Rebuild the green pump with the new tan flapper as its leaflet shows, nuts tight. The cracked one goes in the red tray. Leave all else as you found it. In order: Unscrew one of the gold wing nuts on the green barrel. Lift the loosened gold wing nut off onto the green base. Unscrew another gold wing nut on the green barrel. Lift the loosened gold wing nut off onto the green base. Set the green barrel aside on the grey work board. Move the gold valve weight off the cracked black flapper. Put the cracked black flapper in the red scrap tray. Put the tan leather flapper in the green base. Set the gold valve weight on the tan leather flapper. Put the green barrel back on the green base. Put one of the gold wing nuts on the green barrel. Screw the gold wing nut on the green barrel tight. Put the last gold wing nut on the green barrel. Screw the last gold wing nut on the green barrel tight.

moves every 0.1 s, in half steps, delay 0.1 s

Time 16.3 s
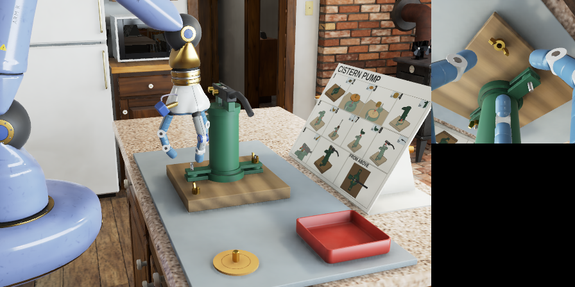C518 R482578500504600502465500594060t500462647i533519647m468519646e413477473

R499402506504580499500
R509410509506580501500
R517418511508580501500
R522424514508580501500
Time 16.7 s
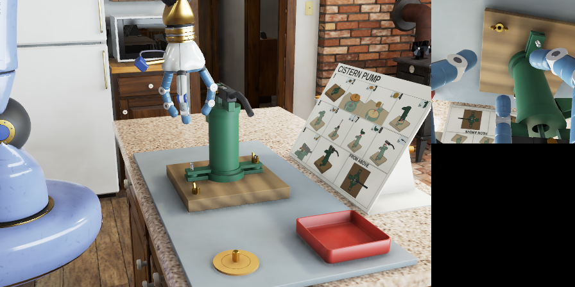C518 R483561501506600503515496599060t500462647i533519647m468519646e407476470

R530430517508580501500
R542442519510580502500
R556454519512580500500
R576470522516580498500
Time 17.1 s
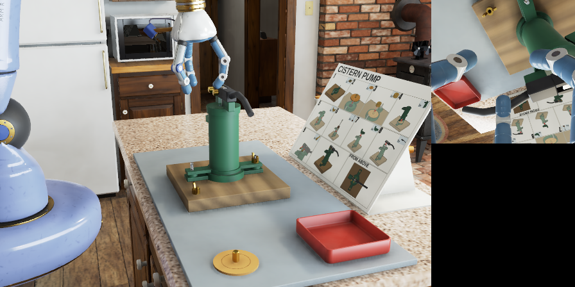C518 R490547505508600505567491573060t500462647i533519647m468519646e409476471

R593486527518578499500
R605496530519578497500
R609502531519578497500
R605512530518578499500
